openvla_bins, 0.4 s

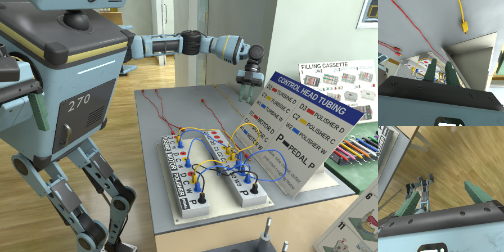R -301 22 411, 0 88 47, -37 43 -82, 110. L 244 -117 1067, -27 96 -6, 89 23 -40, 23. Base. Camera 525, 1 -88 -47

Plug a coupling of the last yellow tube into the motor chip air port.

128 128 128 128 128 128 255 147 131 173 84 43 94 52 128 128 128
